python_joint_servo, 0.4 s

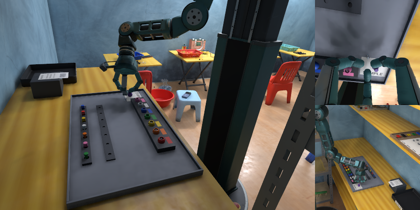R joints 47 7 74 39 -90 75, 345 -182 38, 0 0 -100, -57 -82 0, 18, tips 0 -18 136, 15 8 136, -15 9 136. Torso joints 826. Base. Camera 671 536 394, -50 -74 -46, -84 54 5
arm.servo_j([0.816, 0.121, 1.287, 0.676, -1.578, 1.302])
arm.gripper.move(0.018)
arm.move_thumb(0.000, -0.018, 0.136)
arm.move_index(0.015, 0.008, 0.136)
arm.move_middle(-0.015, 0.009, 0.136)
torso.move(0.826)
base.move(0.000, 0.000, 0.000)

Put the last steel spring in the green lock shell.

arm.servo_j([0.811, 0.138, 1.258, 0.673, -1.580, 1.277])
arm.move_middle(-0.016, 0.009, 0.136)
